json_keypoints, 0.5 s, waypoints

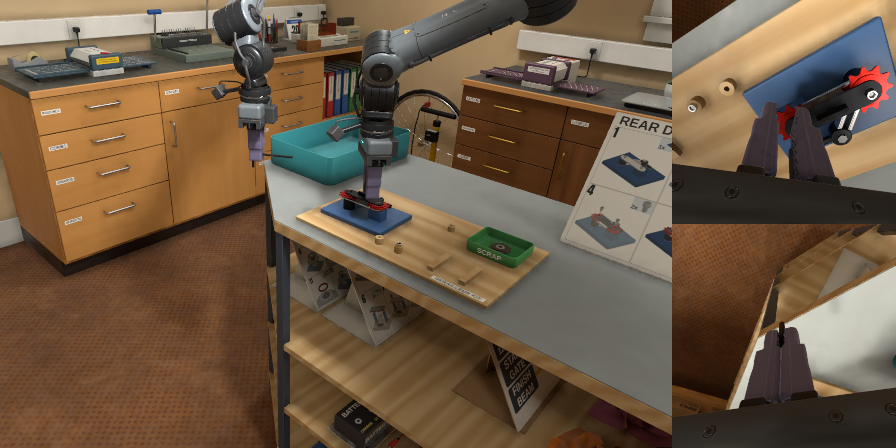R 490 -225 992, 0 0 -100, -85 -52 0, 4. L 408 40 962, 0 0 -100, -65 -76 0, 16. Base. Camera 1254 641 1409, -69 -56 -46, -65 76 4
{"right": {"points": [490.2, -225.6, 1111.9, 500.8, -218.7, 991.9, 480.1, -231.4, 991.8]}, "left": {"points": [408.3, 40.0, 1081.5, 396.7, 26.1, 961.6, 419.9, 53.2, 961.5]}, "base": [0.0, 0.0, 0.000]}

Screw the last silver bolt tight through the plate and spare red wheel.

{"right": {"points": [490.1, -225.3, 1111.9, 498.8, -219.6, 991.9, 481.8, -230.1, 991.9]}, "left": {"points": [427.4, 93.6, 1081.2, 430.2, 75.5, 961.3, 424.7, 110.8, 961.1]}}
